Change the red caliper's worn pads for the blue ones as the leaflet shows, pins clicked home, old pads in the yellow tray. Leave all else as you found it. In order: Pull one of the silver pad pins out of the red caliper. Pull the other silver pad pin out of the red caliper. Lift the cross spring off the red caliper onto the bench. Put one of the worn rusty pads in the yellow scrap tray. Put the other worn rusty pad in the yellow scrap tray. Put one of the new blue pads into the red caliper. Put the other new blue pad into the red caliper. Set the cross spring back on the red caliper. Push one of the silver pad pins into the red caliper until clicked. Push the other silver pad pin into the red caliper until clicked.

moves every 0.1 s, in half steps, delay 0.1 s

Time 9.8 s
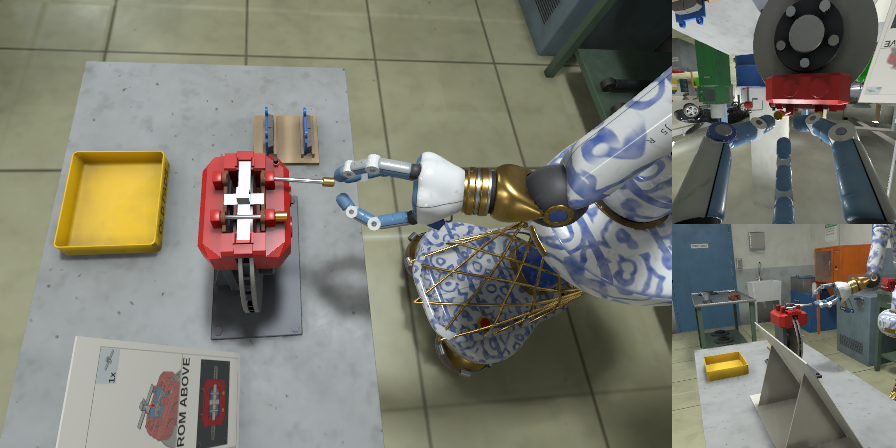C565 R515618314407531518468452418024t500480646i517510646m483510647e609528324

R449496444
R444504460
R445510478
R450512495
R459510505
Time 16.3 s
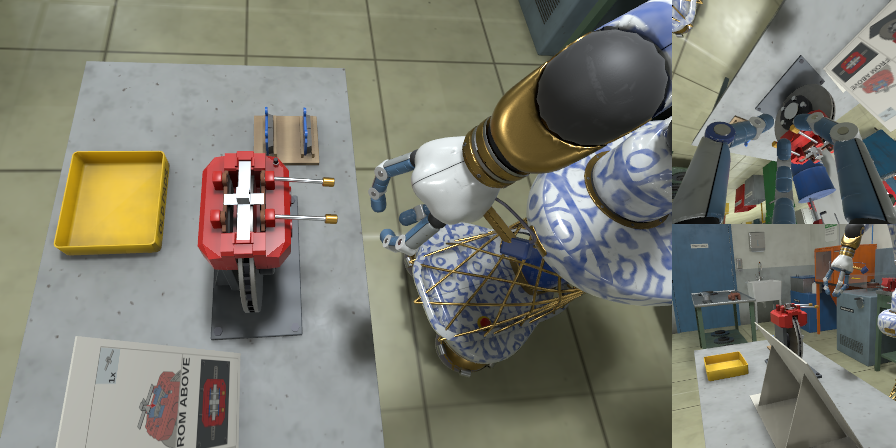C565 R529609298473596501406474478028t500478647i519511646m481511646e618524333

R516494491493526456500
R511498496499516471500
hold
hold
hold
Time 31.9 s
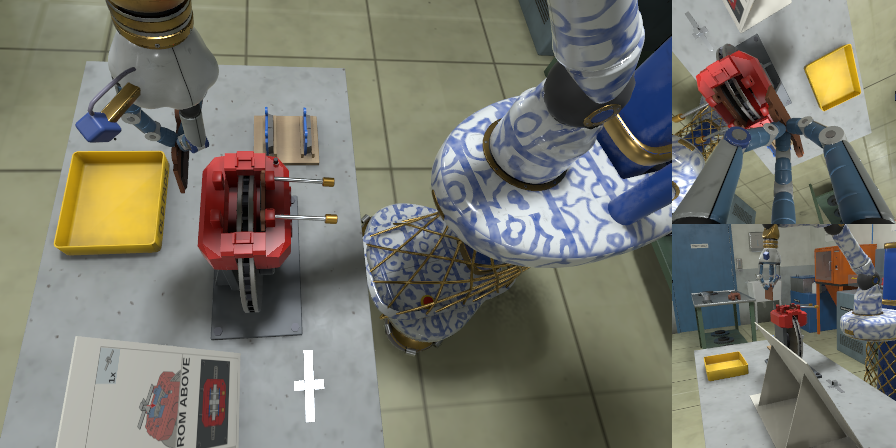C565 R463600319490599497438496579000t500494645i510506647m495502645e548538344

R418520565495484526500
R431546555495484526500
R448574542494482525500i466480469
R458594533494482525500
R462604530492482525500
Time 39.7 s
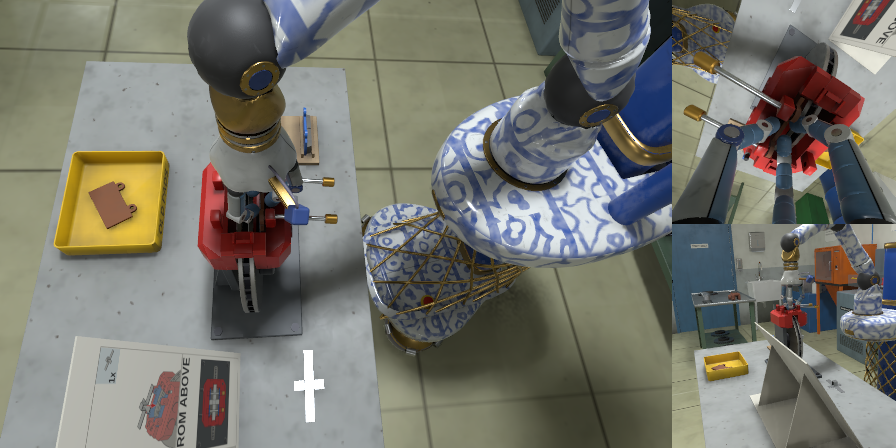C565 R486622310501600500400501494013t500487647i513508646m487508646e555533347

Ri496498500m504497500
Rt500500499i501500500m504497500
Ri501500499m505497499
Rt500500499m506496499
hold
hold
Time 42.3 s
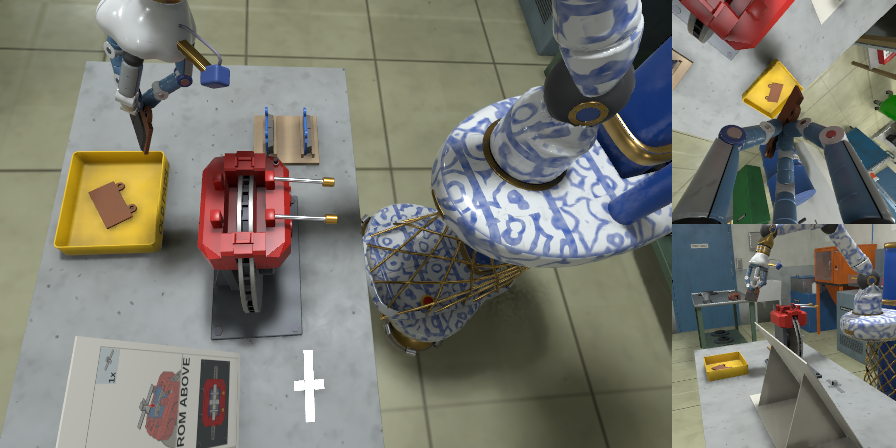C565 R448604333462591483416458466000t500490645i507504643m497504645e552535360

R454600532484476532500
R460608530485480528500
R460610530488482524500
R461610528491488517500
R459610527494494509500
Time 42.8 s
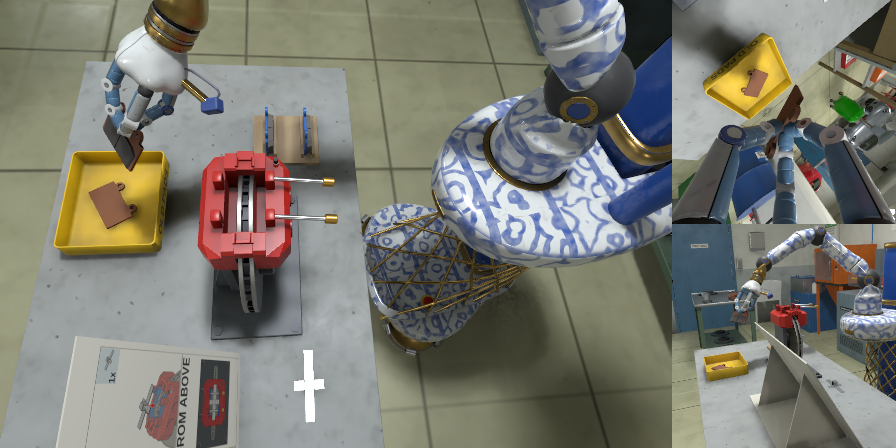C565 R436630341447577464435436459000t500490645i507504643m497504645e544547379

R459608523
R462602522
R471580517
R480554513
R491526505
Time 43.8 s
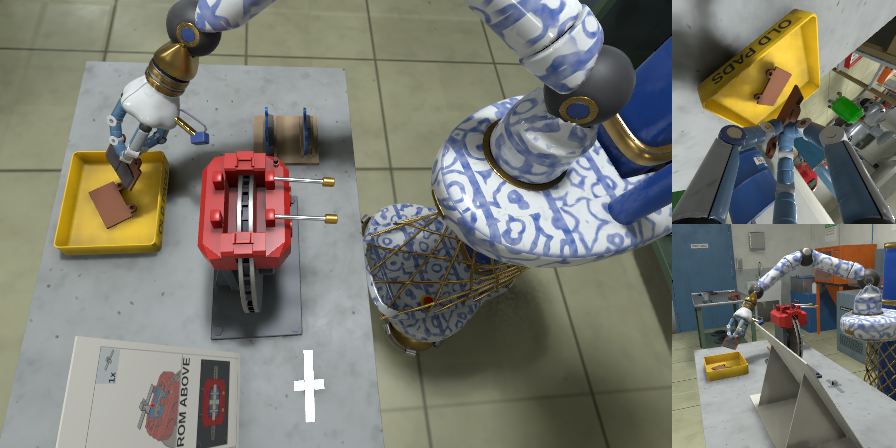C565 R425657347445575462438433459000t500490645i507504643m497504645e531571386

R475542481
R467556478
R469558478
R473552481
R482540487
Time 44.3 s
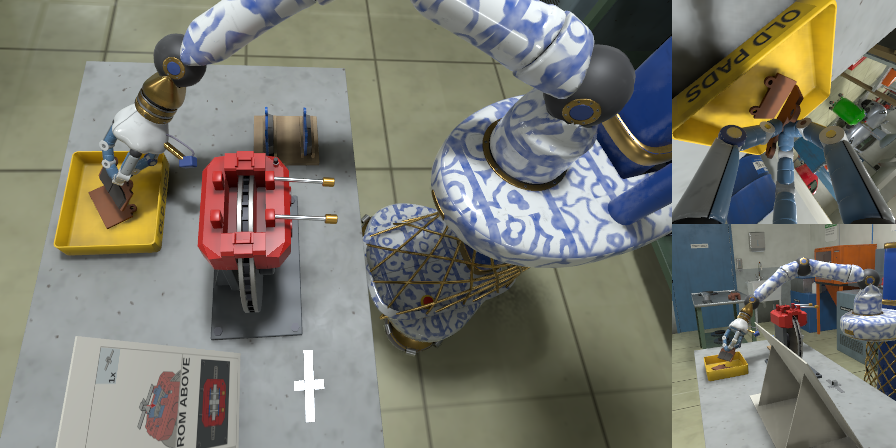C565 R418670342446575462437434459000t500490645i507504643m497504645e524583381

R491532492
R496522497
R498514498
hold
R500500500
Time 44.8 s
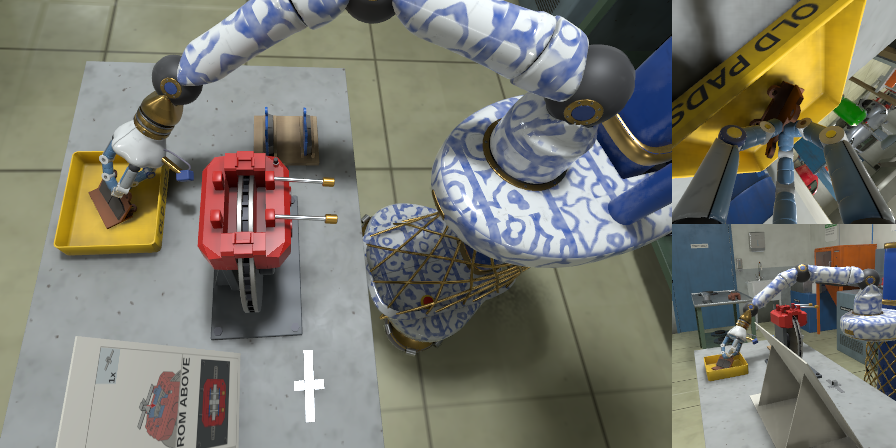C565 R416676340445575462437434459000t500490645i507504643m497504645e522591379

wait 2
Rt500514492i485491489m516489487
Rt500500501i499500500m501500500
R502498500t500499500i501500500m499500500
Rt500499500i501501500m499501500
Rt500499498i501501499m499501499
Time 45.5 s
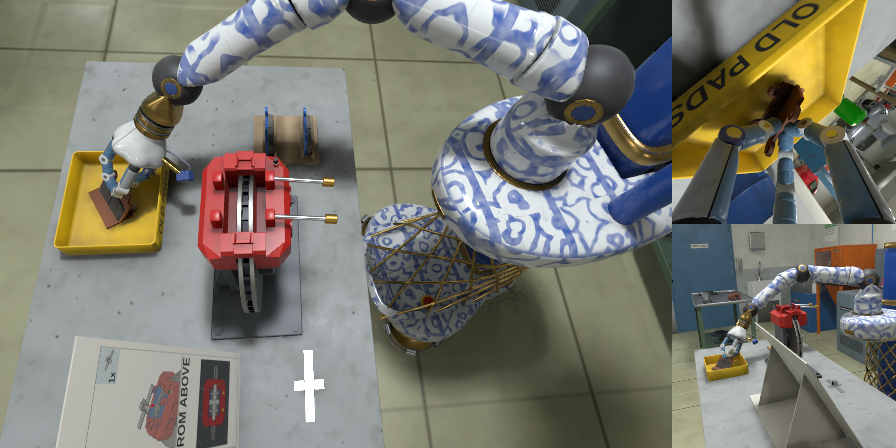C565 R416676340445575462437434459004t500487647i508505644m495505646e522591379

Rt500499498i502501499m499501499
R504494503t500493499i507504501m490505500
R509486508t500492500i507503502m490504501
R516474511t500492501i506503503m490504502
R522462514i504502502
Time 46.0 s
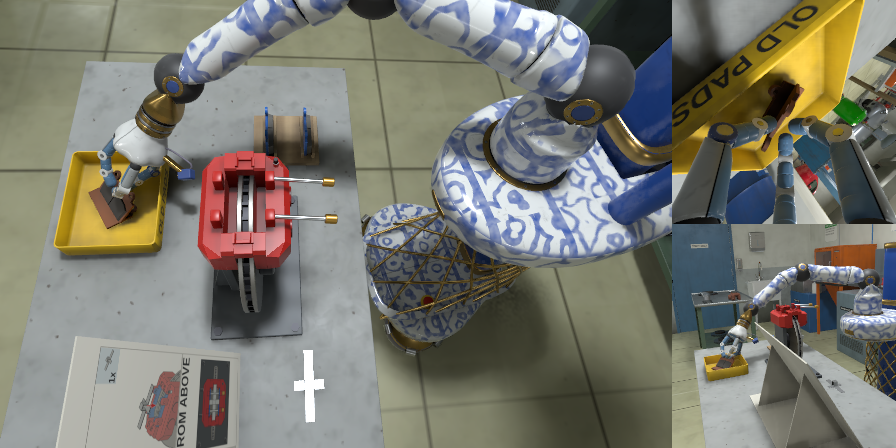C565 R417675341445575462438433459017t500480646i513508644m488509645e522589380

R522444514t500501501
R522430514500502498500
R533434520498512489500m499500500
R550450527495526481500
R572472539493542468500
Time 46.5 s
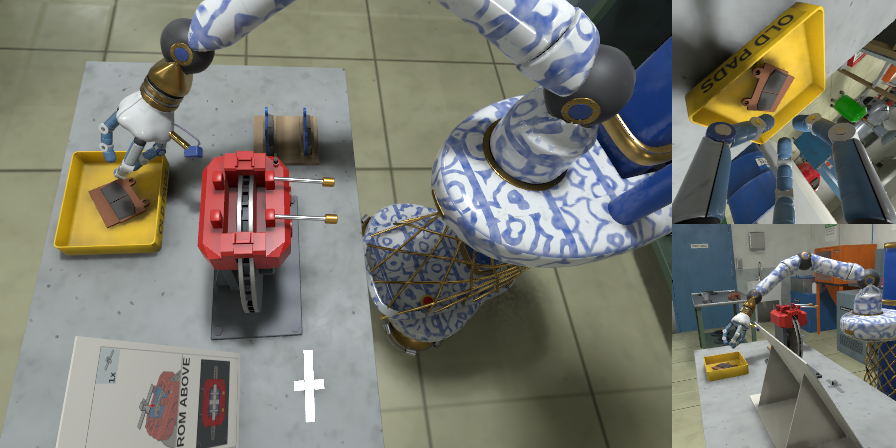C565 R423661345445576464435435462025t500479647i517510646m483511647e528573383

R591490548493556460500
R600500554493566458500
R600502556493570458500
R598502556493572458500
R600504556493574458500
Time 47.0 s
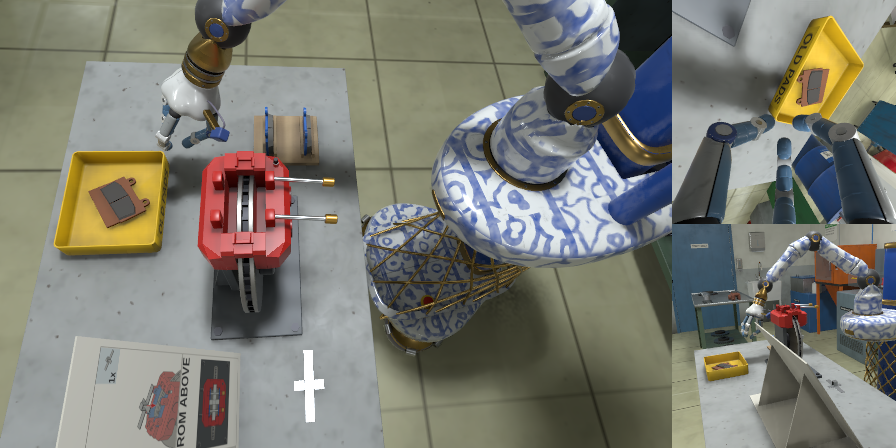C565 R446658358459589483409459505025t500479647i517510646m482510647e537552373

R602504556495574459500
R600504556497574461500
R598506554499572461500e510484475
R593506551500570464500
R572504539501556472500
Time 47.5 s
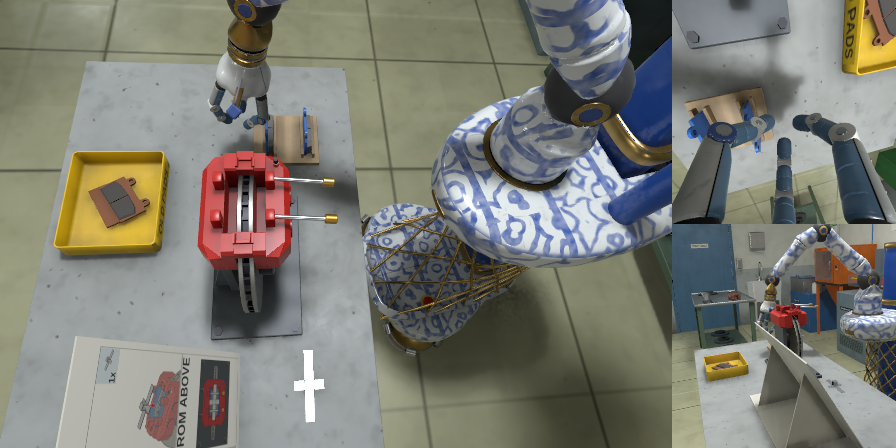C565 R473659373486599497424491564025t500479647i517510646m482510647e543543363

R550502527501538480500
R526502515500520488500
hold
hold
hold
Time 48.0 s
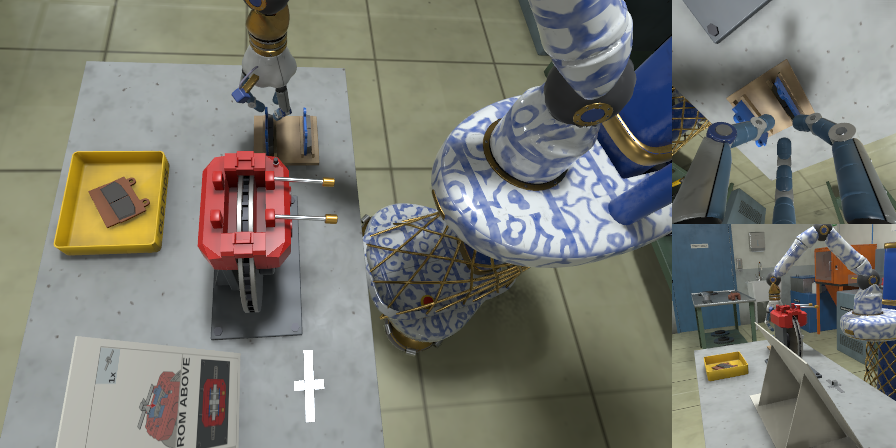C565 R485660379501600499446501584025t500479647i517510646m482511647e543542362

hold
hold
hold
R498510500
R496522501500498500500
R494536501
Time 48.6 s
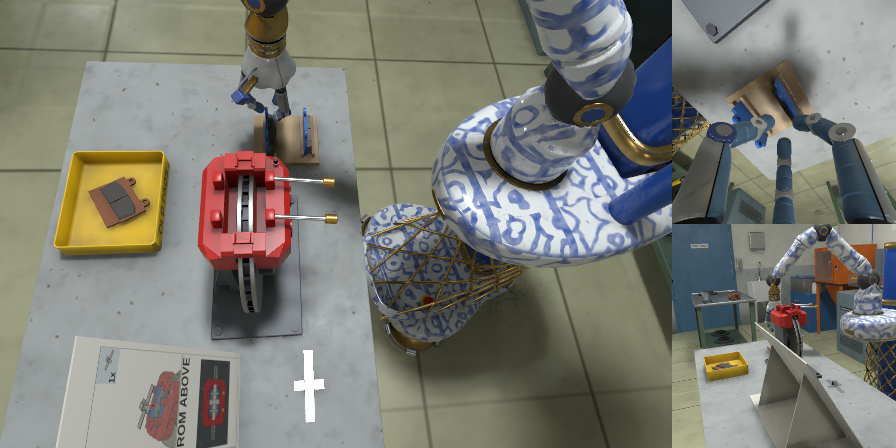C565 R484661379501600500445501584025t500479647i517510646m482511647e543543362

R494544501
R496546499
R498540500
R500530500
R500520500
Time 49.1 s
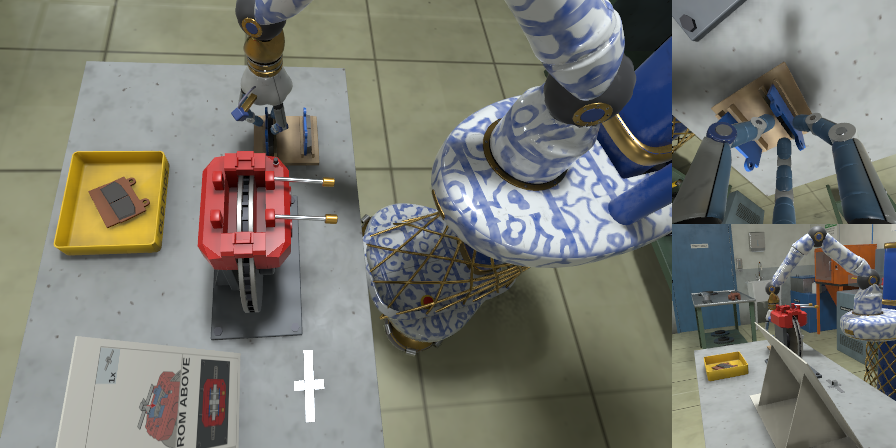C565 R483672379501600499445501583025t500479647i517510646m482511647e537549363

hold
R500502500
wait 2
Rt500505500i496498500m505497500
hold
Rt500505500i496498500
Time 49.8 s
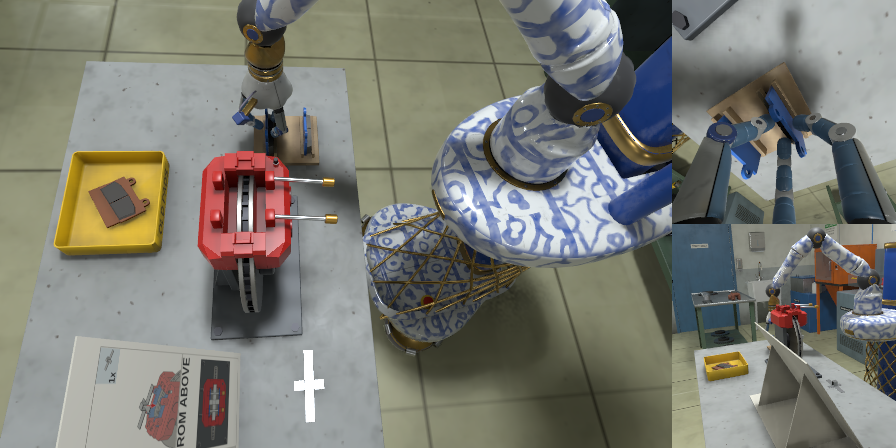C565 R483674379501600499445501583024t500480647i517510646m483510647e536551363

Rt500505500i496498500m505497500
Rt500505500i496497500m505497500
Rt500505500i500499500m505497500
Rt500505500i501500500m505497500
Rt500505500m505497500
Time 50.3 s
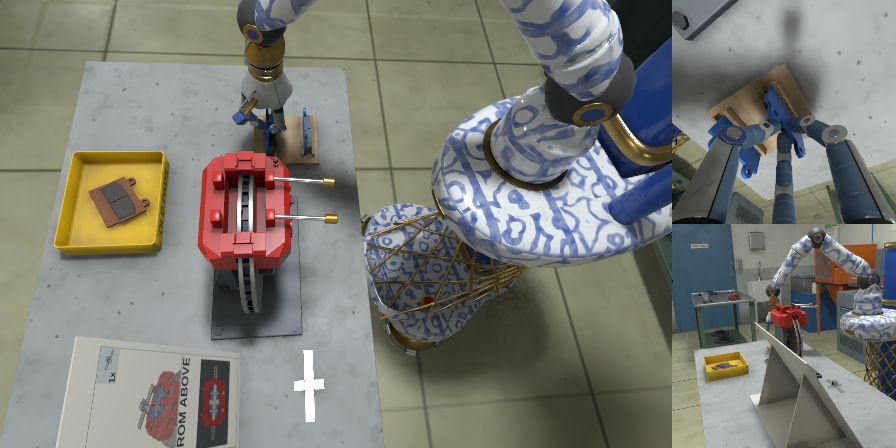C565 R483674379501600500445501583009t500488647i512507647m490506647e536550363

Rt500505500m505497500
Rt500505498i493496497m507496496
Rt500515491i479488487m520488485
Rt500524482i468482475m530482471
Rt500526480i466481471m532481467
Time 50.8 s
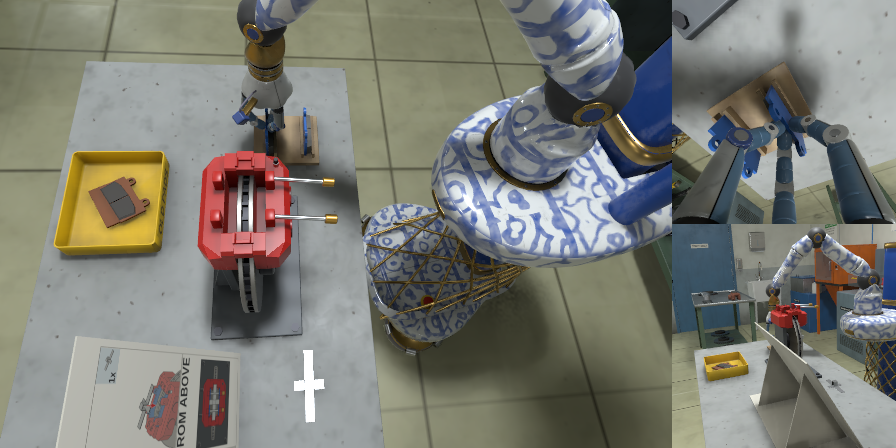C565 R483674379501600500445501583002t500494646i512507646m495504647e536550363

hold
Rm531481469
Rt500524482i468482472
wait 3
R500486500
R500474500
R500454502
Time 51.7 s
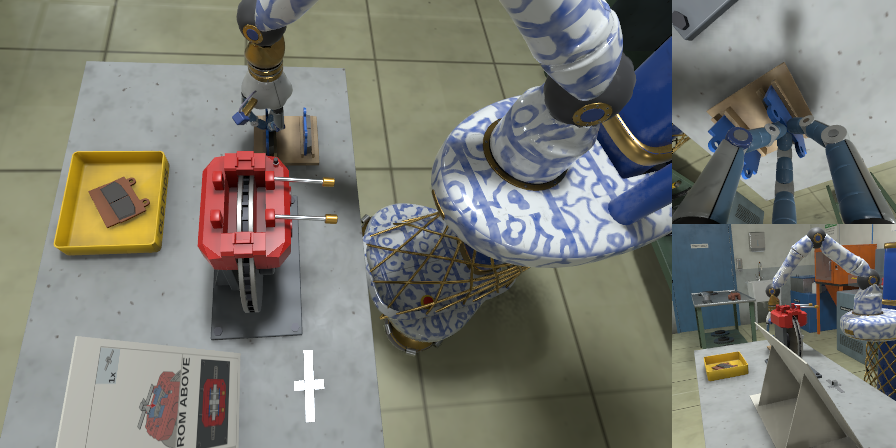C565 R483674379501600500445501583000t500495645i511506646m496503646e536550363

R500436500
R501418494
R500406486
R497400471500500500500
R495398457
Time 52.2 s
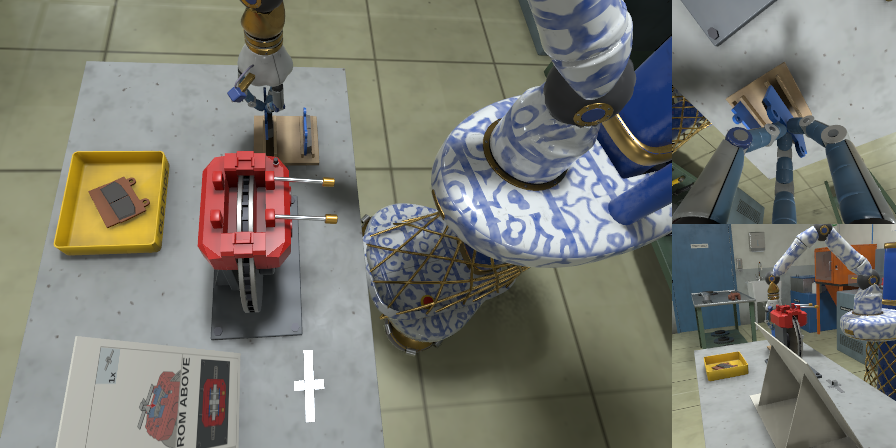C565 R483656378501600500445501583000t500495645i511506646m496504646e544541360

R495400448
R494400444
R494402442
R494402440
R494402440
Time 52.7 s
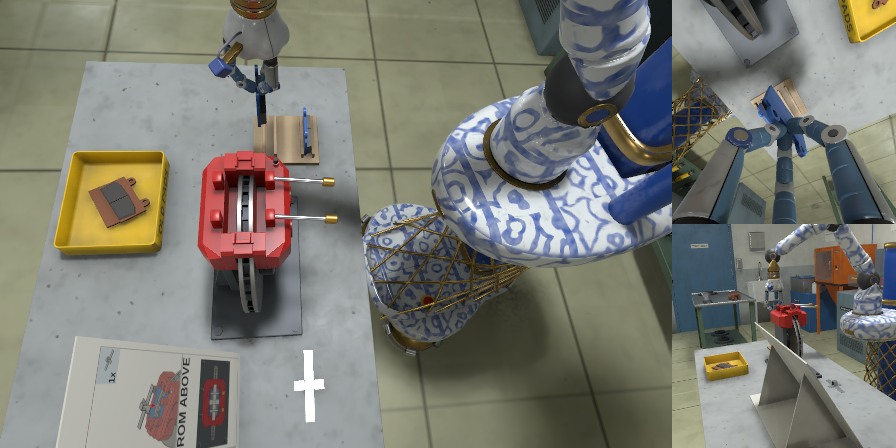C565 R482630365501600500445500583000t500495645i511506646m496504646e555532354

R494402440
R493408438
R493416434
R492440419
R490466407
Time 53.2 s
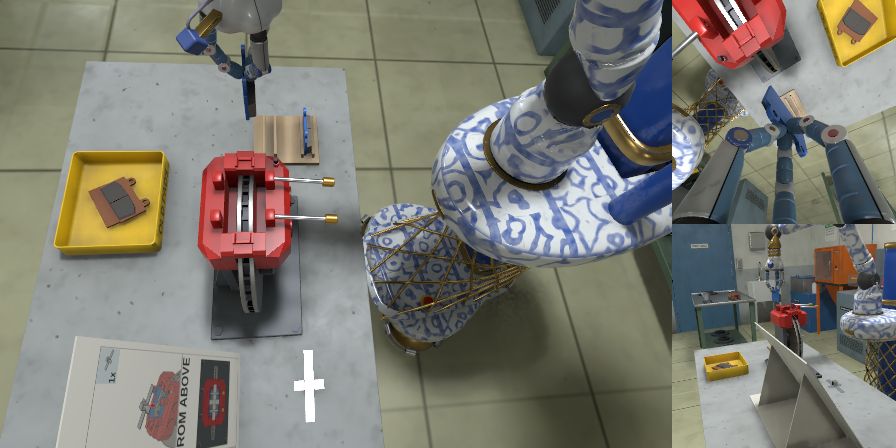C565 R480606349501600500444500583000t500495645i511506646m496504646e561529349

R488486392
R489496388
R491498389
R492498397498500502500
R493500422
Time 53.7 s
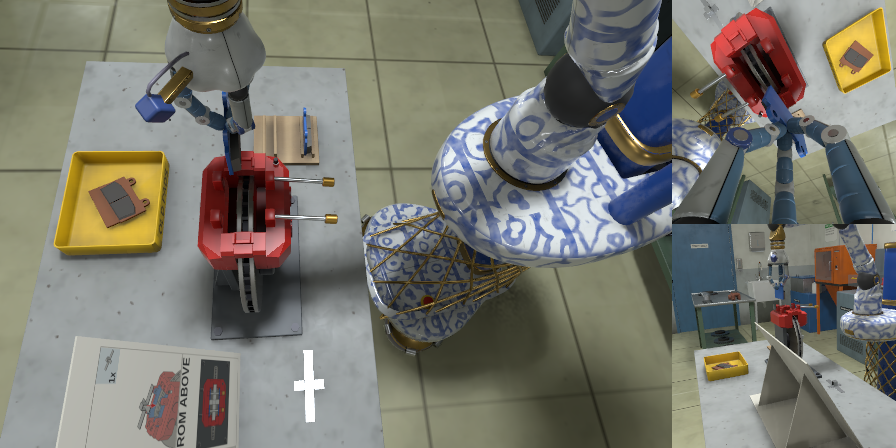C565 R478601322501600501444500583000t500495645i511506646m496504646e557532340

R495500446
R499500473
hold
hold
R500496502
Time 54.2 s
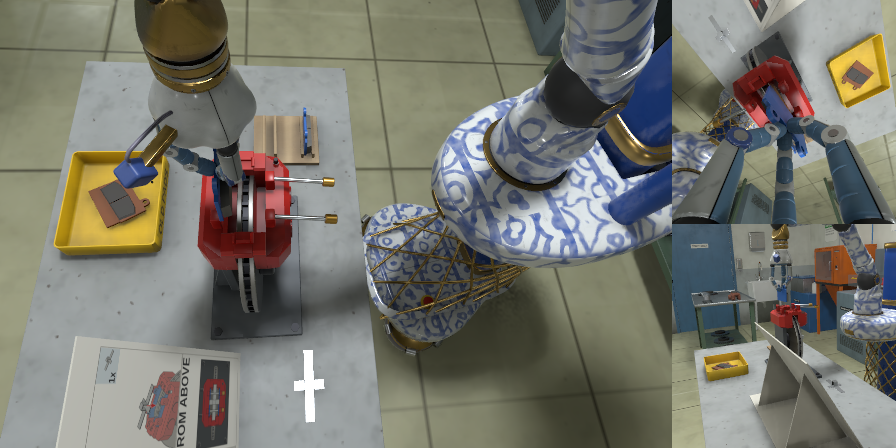C565 R477602309501600500445501583000t500495645i511506646m496504646e555535335

hold
hold
hold
R500512500502504498500
R500524500505508497500
R500534498504508499500
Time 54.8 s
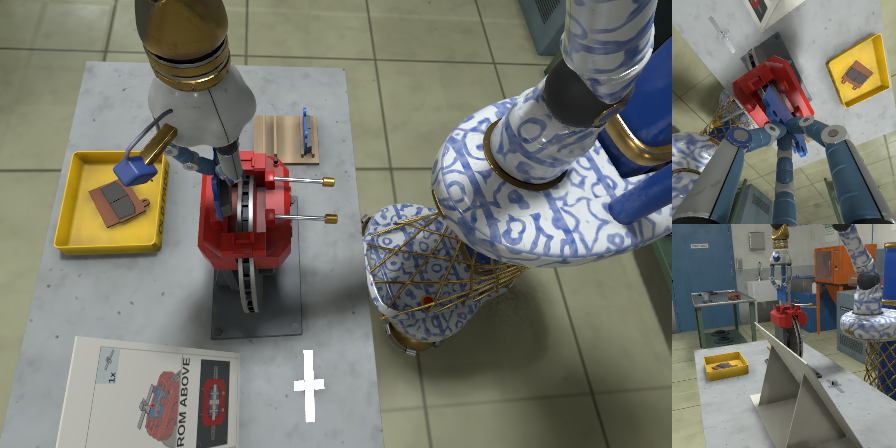C565 R477602309501600500445500584000t500495645i511506646m496504646e554535335

R502536498502506500500
R502534500
R500532500
R500532500
R500532500
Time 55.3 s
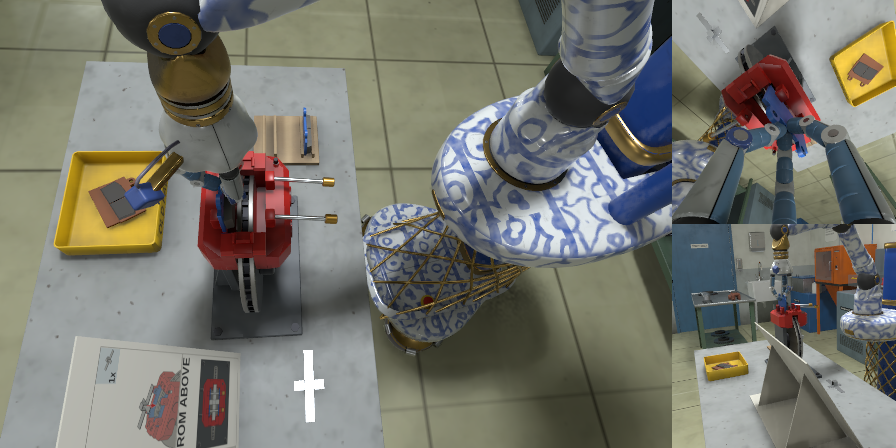C565 R477612309502600502449499586000t500495645i511506646m496504646e553537333

R500534500
R498536500
R500528500
R500518500
R500508500500500500500
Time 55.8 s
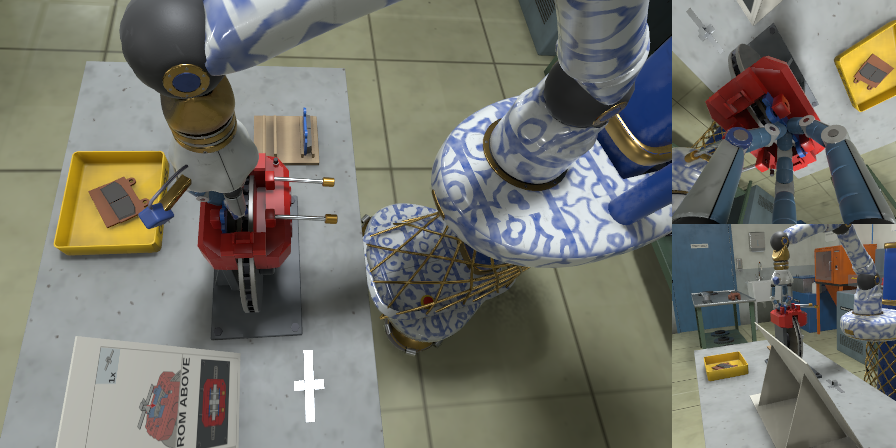C565 R477621309502600502449499586000t500495645i511506646m496504646e551538332

hold
hold
Rt500521484i471484476m528483473
Rt500507493i483491488m513491487
Rt500491500i500501499m494502499
Rt500485502i507505501m487507501
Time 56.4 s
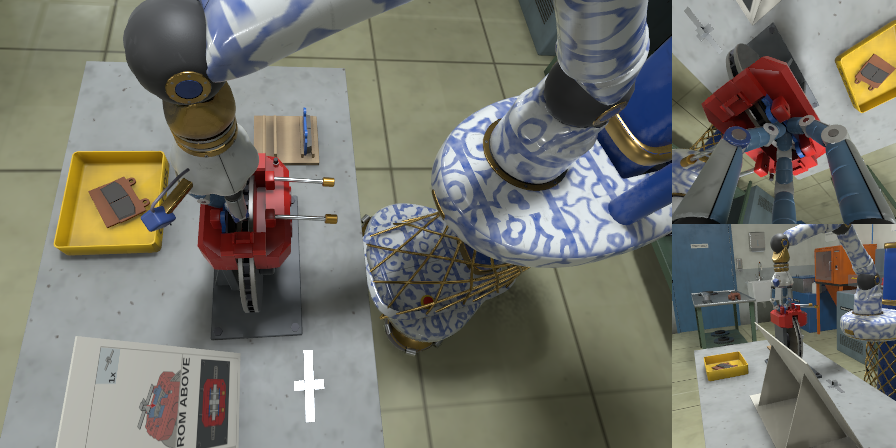C565 R477623309502600502449499586001t500493645i511505645m495503645e551538332

Ri508506502
R500496500t500490502i508506502m490507502
R500490502t500497501m496503501
R500480502498498500500i503502501
R500464502498494502500t500501500i499499500
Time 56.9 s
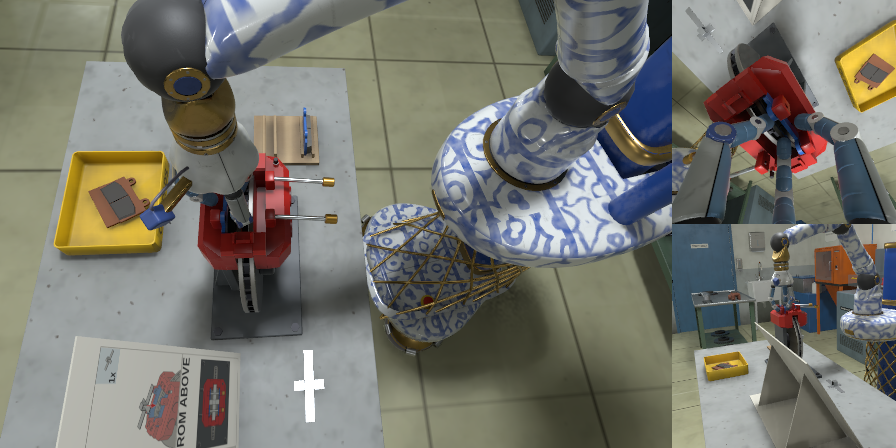C565 R477621309502600502449499586027t500478647i520512647m482510647e551538332

R501452504498492502500
R509452520498494502500
R517460542
R528474570498498500500
R535488589
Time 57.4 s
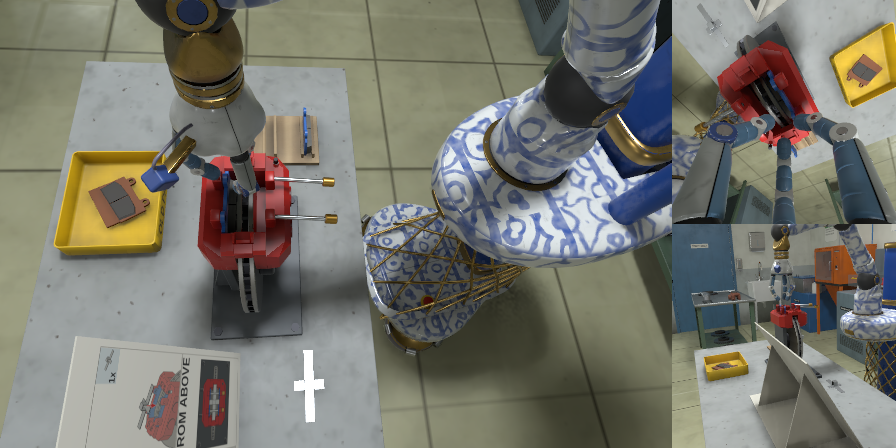C565 R479610315501600500445500584026t500479647i518511647m482510647e556534336

R541498601
R541500603
R541504603
R539512600
R535534587
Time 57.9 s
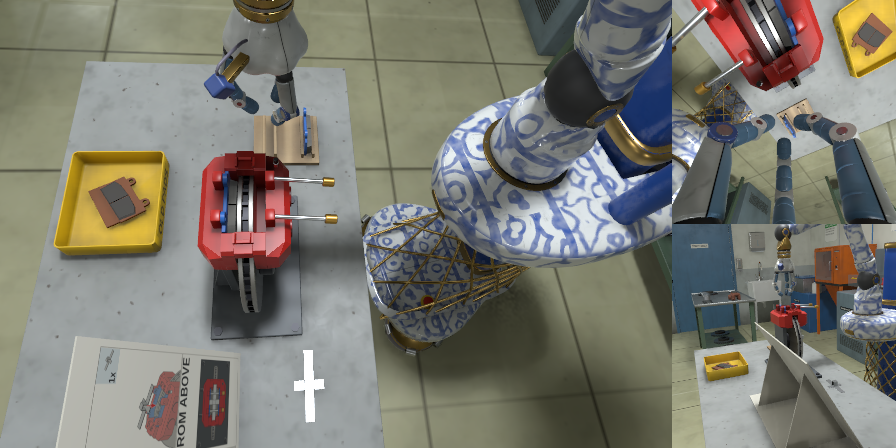C565 R489610341500600499445501583026t500479647i518511647m482510647e567526346

R530556574
R525576565
R524586561
R524590559
R524590559
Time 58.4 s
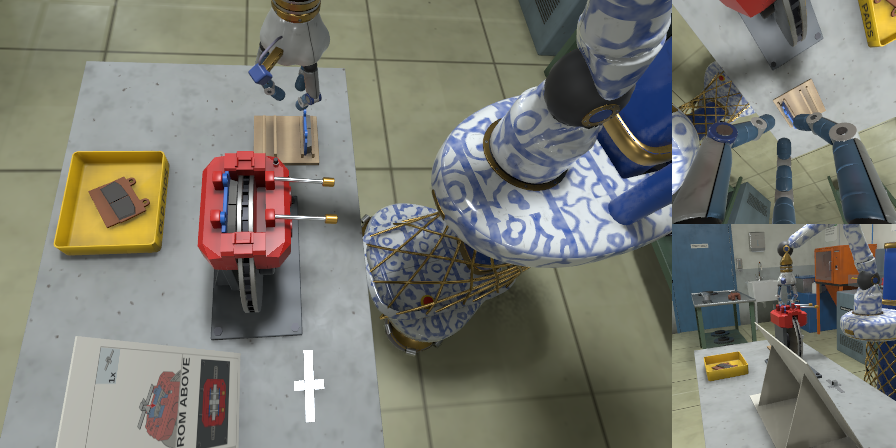C565 R496628360501600499445501583026t500479647i518511647m482510647e568525351

R524590557502498500500
R524590559e463520528
R523586557
R521582554
R517564542
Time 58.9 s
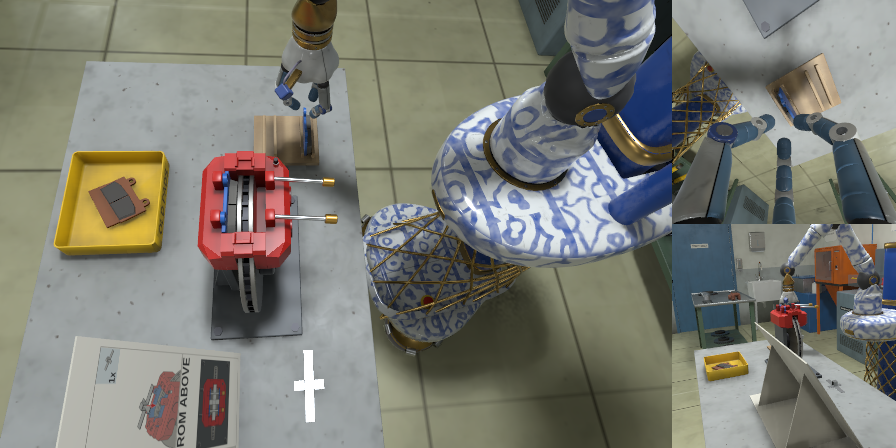C565 R502652375501600499444501583026t500479647i518511647m482510647e559530357

R511542528
R508520514
hold
R500500500
hold
hold
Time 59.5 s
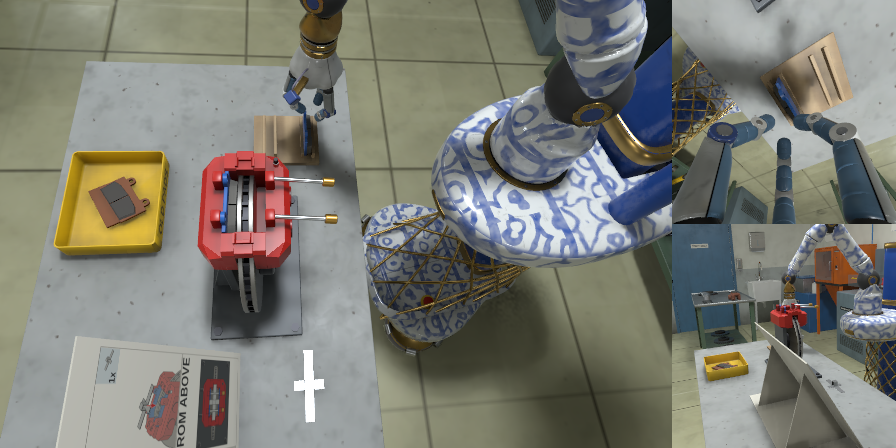C565 R505660381501600500444501583026t500479647i518511647m482510647e554534362

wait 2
R498510502
R494522501
R491536503
R493544503500502500500
R498544502
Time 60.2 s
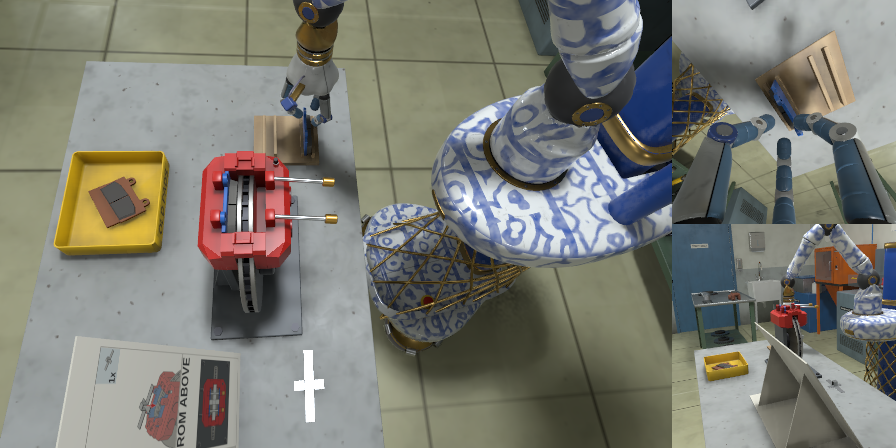C565 R503666381501600500444501583026t500479647i518511647m482510647e550536362

R498540500
R498530500
R500520500
hold
hold
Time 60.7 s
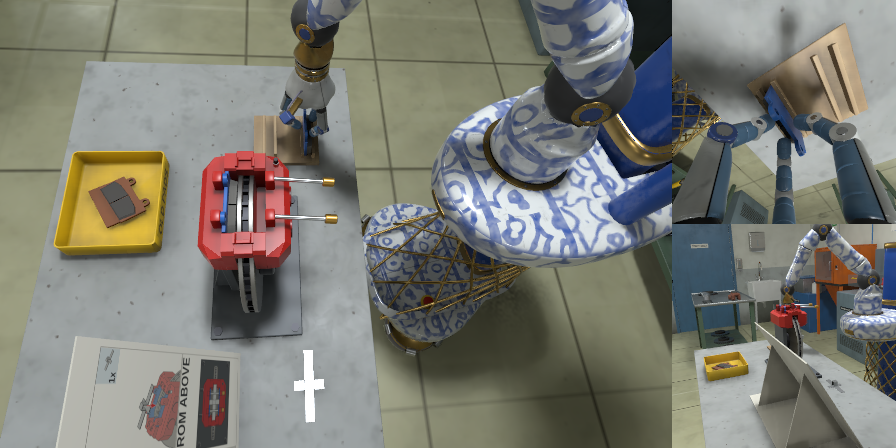C565 R503674381501600499445501584026t500479647i518511647m482510647e544542364

R500500500
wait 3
Rt500506500i495497500m504497500
hold
Rt500506500m505497500
Rt500506500i495497500m505497500
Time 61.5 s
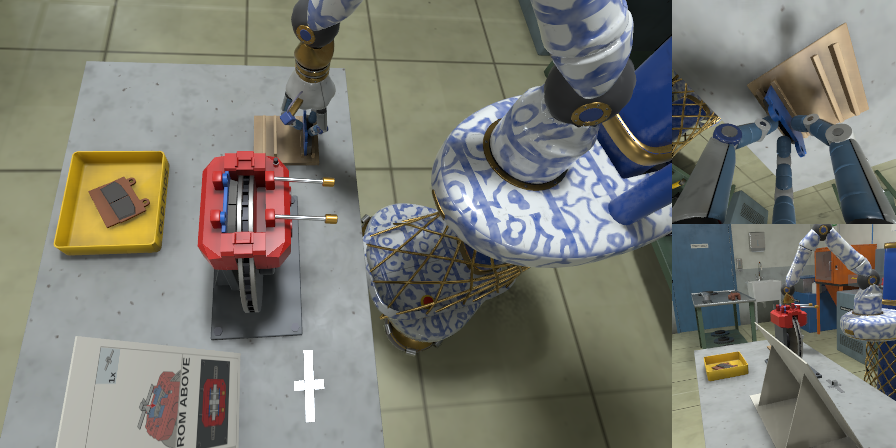C565 R503674381501600499445501584017t500484647i515508647m485508647e544542364

Rt500506500i495497500m505497500
Rt500506500i499499500m505497500
Rt500506499m505497499
Rt500506499m505497499
Ri500500499m505497500
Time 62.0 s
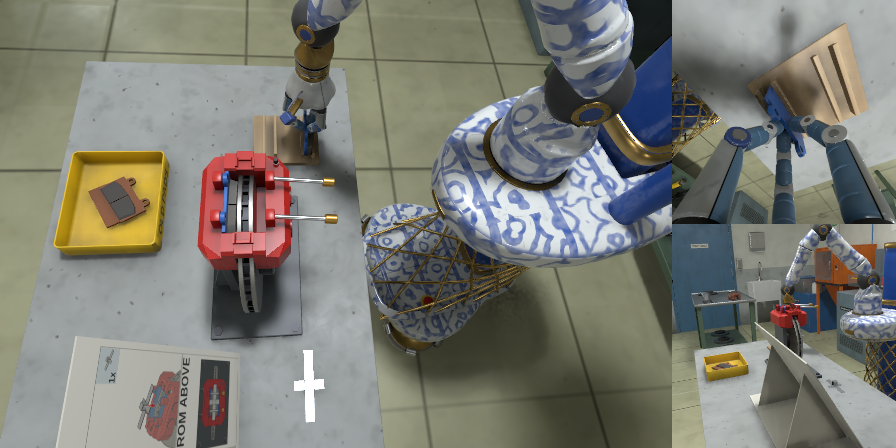C565 R503674381501600499445501584006t500492647i513508648m492505647e544542364

Rt500501499i497498498m501499499
Rt500511493i483490490m514492490
Rt500522485i471483479m526485478
Rt500528479i465480469m532481468
Rt500527480i466481471m531482470
Ri467481471
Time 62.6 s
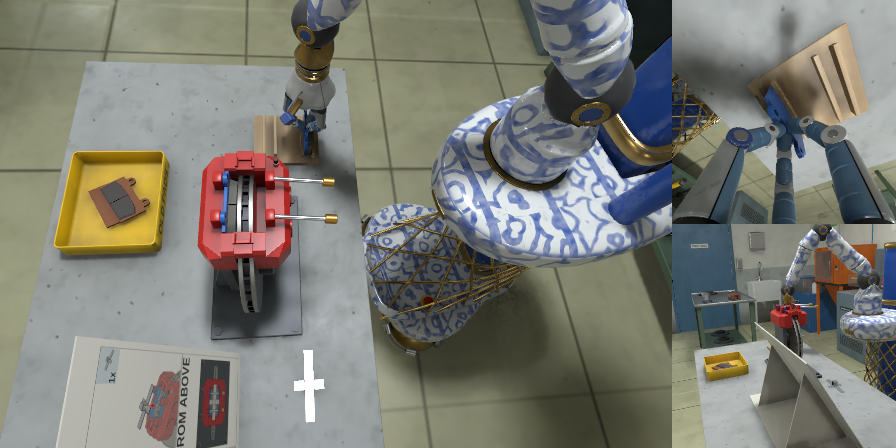C565 R503674381501600499445501584000t500495646i511506646m495503645e544542364

hold
hold
R500486500
R500472500
R500454500500494500500
R500436498500486498500
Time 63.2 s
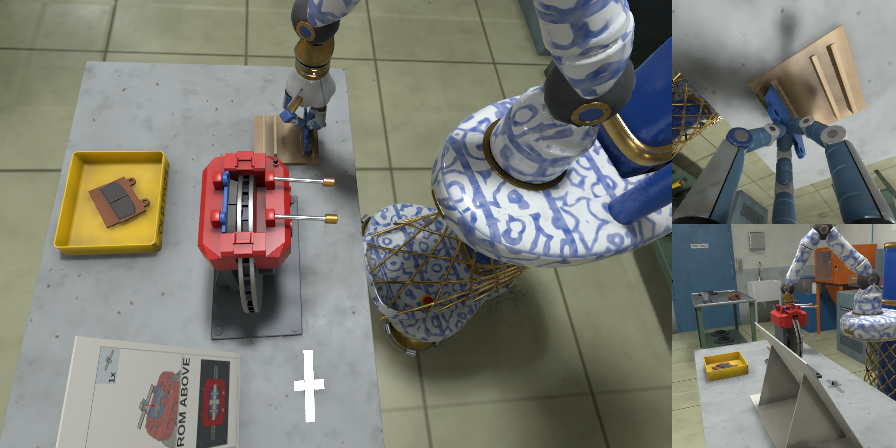C565 R503672381501600499445501584000t500495645i510506646m495503645e546541364

R499418494500466498500
R496410487500444500500
R494408475500428500500
R490410462500420500500
R488410451500416498500
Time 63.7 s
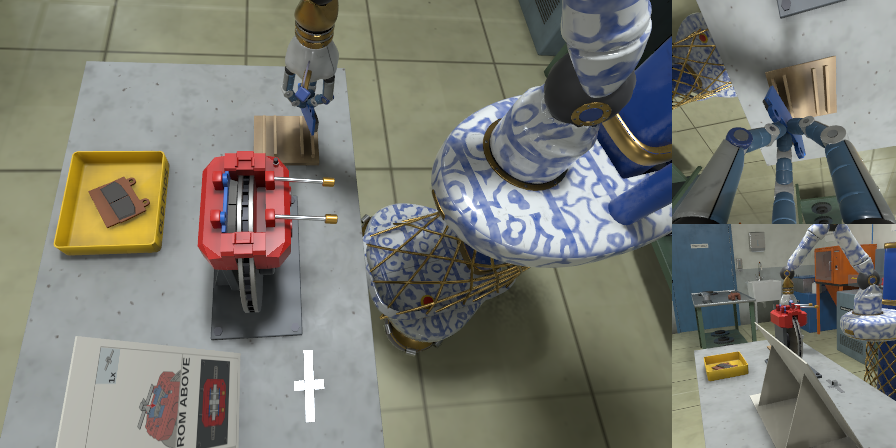C565 R502651378501600500418501557000t500495645i510506646m495503645e559531361

R487410449500416498500
R485412449500416498500
R485410447500416500500
R487412445500416500500
R487410445500416498500
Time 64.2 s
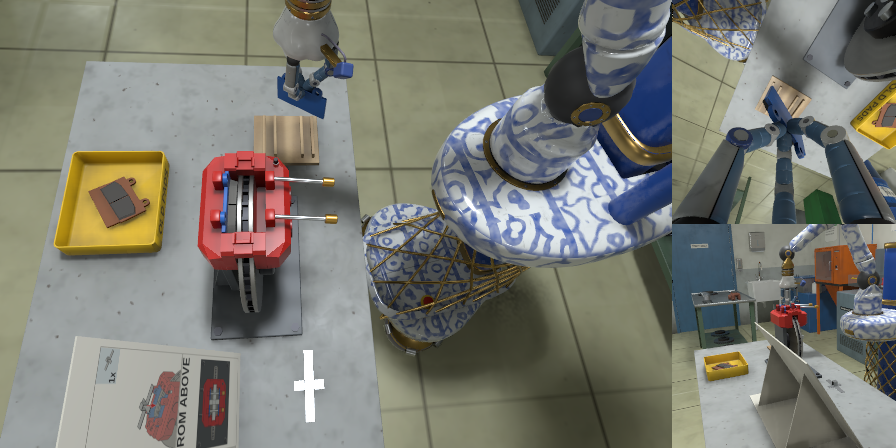C565 R499628365500600500401500485000t500495645i510506646m495503645e570525358

R485412447498416498500
R485416447498418498500
R484426440500416500500
R482442430500416500500
R478466415500418498500
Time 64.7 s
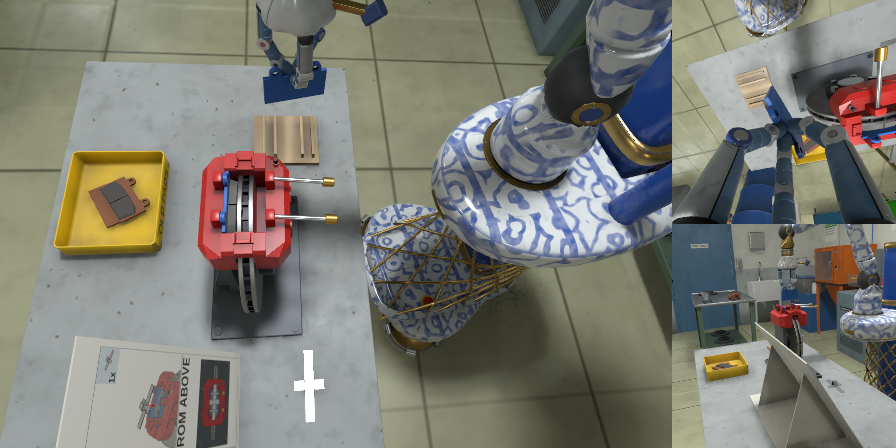C565 R495606350500600500439500421000t500495645i510506646m495503645e575523355

R476486404500418498500
R475496400498416500500
R477498400498416500500
R477498400498418502500
R478500405500422502500e451524487
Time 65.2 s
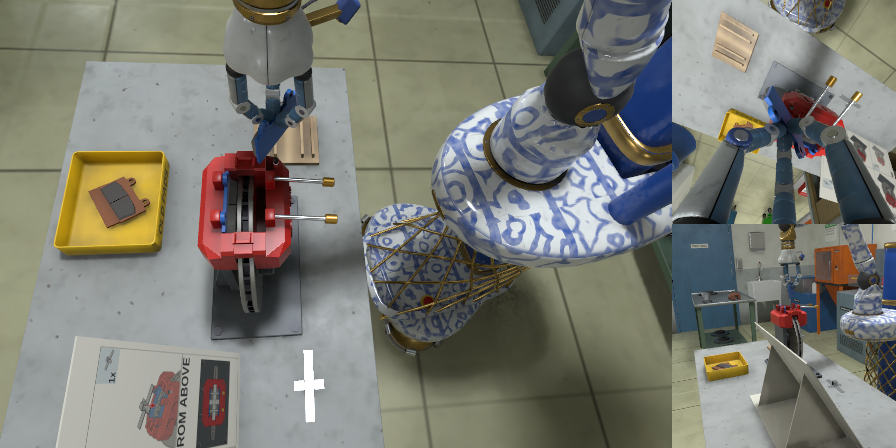C565 R490601326501600500511500401000t500495645i510506646m495503645e566526352

R482500428500440502500e459522489
R488500453498458500500
R494498475498480500500
R499498492
R502498500500500502500
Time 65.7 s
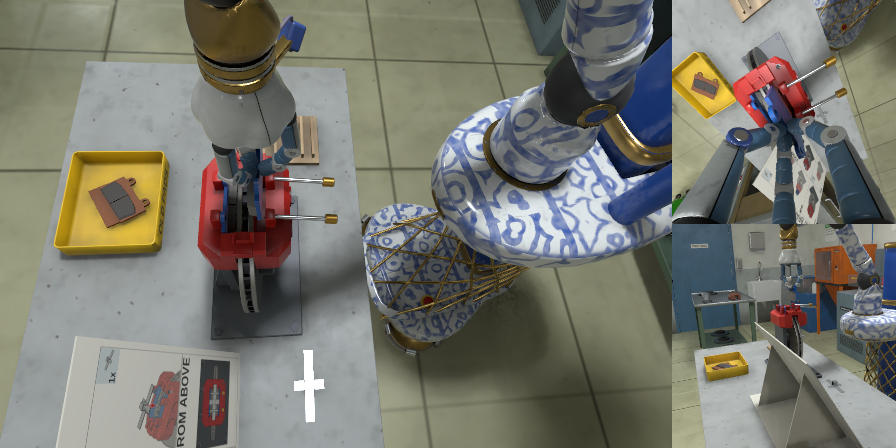C565 R486602309501600499555499417000t500495645i510506646m495503645e557531349

hold
hold
hold
hold
R500510502
R500524502500498500500
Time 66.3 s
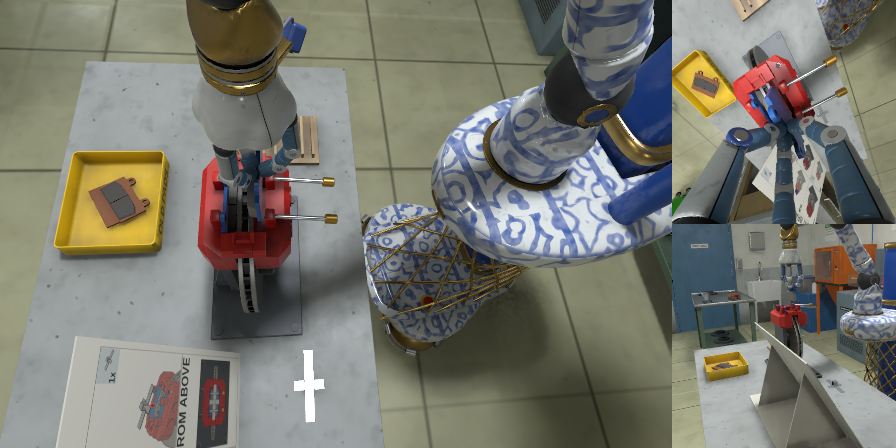C565 R486602309501600499555499417000t500495645i510506646m495503645e558531349

R500534502
R500536500
R500534500
R500532500
R502532500
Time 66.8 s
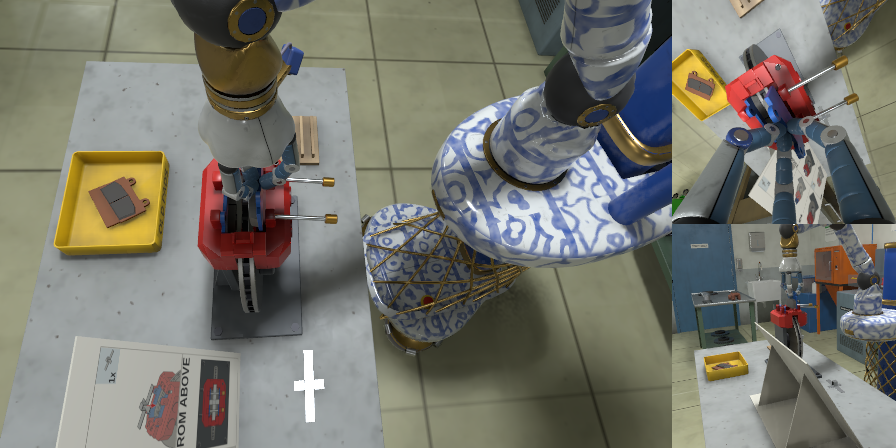C565 R486610309501600499556499417000t500495645i510506646m495503645e556532349

R502532500
R502536500
R502536500
R502528500
R502518500
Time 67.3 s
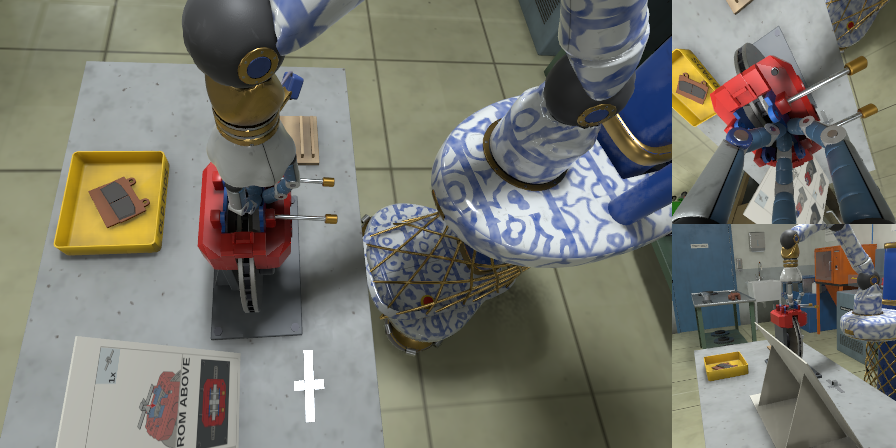C565 R486620310501600499556499417000t500495645i510506646m495503645e554533349

hold
R500502500
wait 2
Rt500514491i482489488m517490487
Rt500501500i499500500m501500500
Rt500499500i501500500m499500500
Rt500499500i501501500m499501500
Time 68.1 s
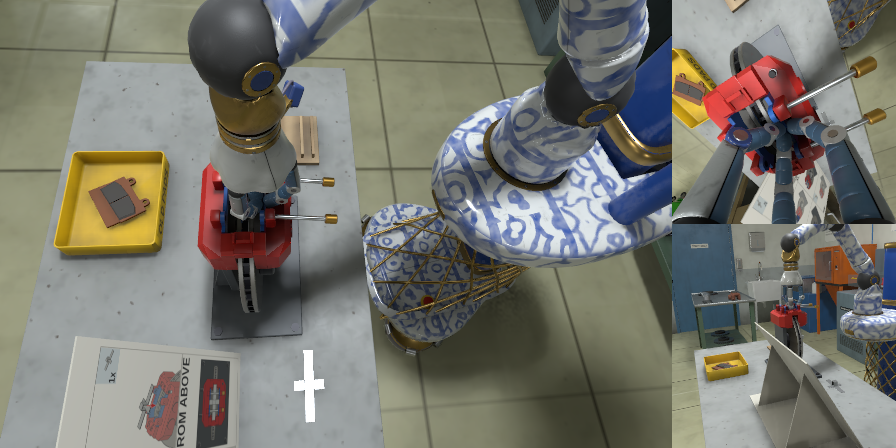C565 R486622309501600499556499417001t500494646i511506646m494503646e554533349

R500502500t500498499i501501500m499501499
R500500502t500498499i502502500m499501499
R500492502t500488500i508505501m493505500
R500480500t500483501i513507501m489507501
R500460498500502498500t500486501i510505501
